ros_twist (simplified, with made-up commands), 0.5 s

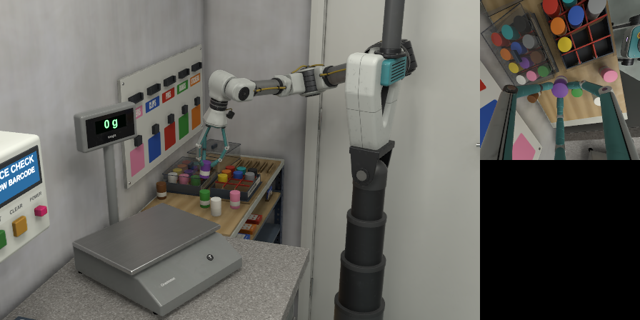R 583 58 150, 20 9 -98, -80 58 -11, 30, tips 0 -22 198, 19 11 199, -16 10 199. Base. Camera -602 1605 878, 52 -78 -35, -83 -56 0

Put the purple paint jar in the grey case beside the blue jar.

twist: {linear: {x: -0.074, y: -0.158, z: -0.008}, angular: {x: 0.00, y: 0.00, z: 0.14}}
gripper: {position: 0.015}
thumb: {thumb_x: 0.000, thumb_y: 0.000, thumb_z: 0.000}
index: {index_x: 0.000, index_y: 0.000, index_z: 0.000}
middle: {middle_x: -0.001, middle_y: -0.002, middle_z: 0.001}
cmd_vel: {linear: {x: 0.000, y: 0.000}, angular: {z: 0.000}}
